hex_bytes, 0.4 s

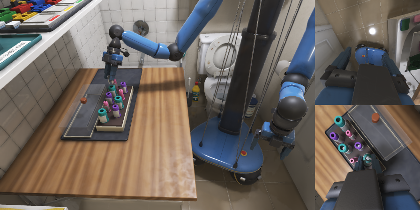R -272 521 830, -26 87 -43, -86 -1 52, 25. L 401 628 432, 0 100 0, -89 0 46, 94. Camera 683, -3 66 75, 100 4 0

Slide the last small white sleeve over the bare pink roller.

8545B481A9C580E50DC3C800800800800800800000
